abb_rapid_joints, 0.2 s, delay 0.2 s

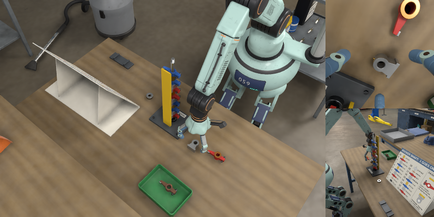R joints 6 31 108 2 30 -1, 443 -52 53, 0 0 -100, 99 -13 0, 98, tips 0 -57 147, 49 29 146, -50 28 147. Torso joints 205. Base. Camera 1076 217 1171, -49 -33 -80, -53 85 -2
MoveAbsJ [6.3,31.2,108.4,2.4,30.1,-0.7], vmax, fine, tool0;
g_MoveTo 98.0;
Set_thumb [0.0,-57.1,146.9];
Set_index [48.9,28.5,146.4];
Set_middle [-49.6,28.4,146.8];
Set_torso [205.0];
Set_base [0.0,0.0,0.0];

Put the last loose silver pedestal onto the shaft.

MoveAbsJ [6.5,33.7,107.9,2.6,28.1,-1.2], vmax, fine, tool0;
g_MoveTo 71.3;
Set_thumb [0.0,-43.1,147.0];
Set_index [36.1,21.2,146.4];
Set_middle [-37.3,21.1,146.9];
Set_base [-0.1,0.1,0.0];
